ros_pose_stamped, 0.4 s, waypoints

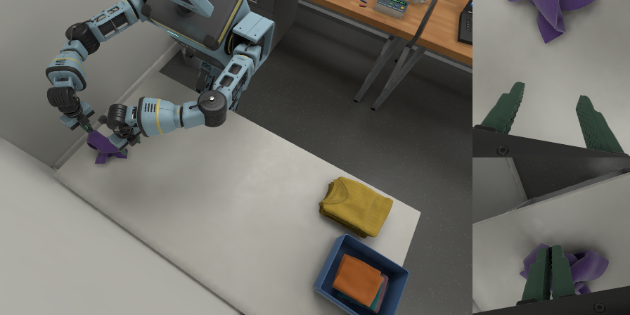R 648 -186 903, 6 -1 -100, -100 7 -6, 5. L 619 41 935, 9 -12 -99, -99 7 -10, 62. Base. Camera 800 650 1898, -35 -22 -91, -54 84 1
right_pose: {position: {x: 0.6479, y: -0.1859, z: 0.9033}, orientation: {x: -0.681, y: 0.732, z: -0.023, w: 0.018}}
right_gripper: {position: 0.0046}
left_pose: {position: {x: 0.6186, y: 0.0414, z: 0.9350}, orientation: {x: 0.677, y: -0.732, z: 0.077, w: 0.009}}
left_gripper: {position: 0.0615}
base: {forward: 0.0000, left: 0.0000, turn_left: 0.000}

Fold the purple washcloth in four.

right_pose: {position: {x: 0.6040, y: -0.1880, z: 0.9093}, orientation: {x: -0.624, y: 0.782, z: -0.013, w: 0.009}}
right_gripper: {position: 0.0030}
left_pose: {position: {x: 0.6312, y: 0.0326, z: 0.9278}, orientation: {x: 0.587, y: -0.807, z: 0.065, w: -0.004}}
left_gripper: {position: 0.0535}
base: {forward: 0.0000, left: -0.0001, turn_left: 0.000}
